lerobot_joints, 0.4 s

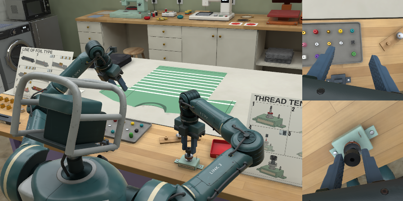R joints 108 31 -95 87 -74 94 74, 492 -127 76, -1 2 -100, -30 -95 -1, 31. L joints 105 36 -62 78 -99 104 25, 568 216 256, 46 -12 -88, -25 -97 0, 60. Torso joints 297. Base. Camera -444 -488 764, 79 43 -43, 46 -89 -6
{"right_j1.pos": 107.6, "right_j2.pos": 30.5, "right_j3.pos": -94.9, "right_j4.pos": 87.2, "right_j5.pos": -73.9, "right_j6.pos": 94.5, "right_j7.pos": 74.3, "right_grip.pos": 28, "left_j1.pos": 105.3, "left_j2.pos": 36.2, "left_j3.pos": -61.8, "left_j4.pos": 77.7, "left_j5.pos": -98.9, "left_j6.pos": 103.6, "left_j7.pos": 25.4, "left_grip.pos": 54, "t1.pos": 296.9, "forward.pos": 0.0, "left.pos": 0.0, "turn_left.pos": 0.0}

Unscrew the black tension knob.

{"right_j1.pos": 108.4, "right_j2.pos": 30.4, "right_j3.pos": -96.0, "right_j4.pos": 87.2, "right_j5.pos": -73.2, "right_j6.pos": 93.8, "right_j7.pos": 91.5, "right_grip.pos": 0, "left_j1.pos": 105.3, "left_j2.pos": 36.2, "left_j3.pos": -61.8, "left_j4.pos": 77.8, "left_j5.pos": -98.9, "left_j6.pos": 103.5, "left_j7.pos": 25.4, "left_grip.pos": 54, "t1.pos": 297.1, "forward.pos": 0.0, "left.pos": 0.0, "turn_left.pos": 0.0}
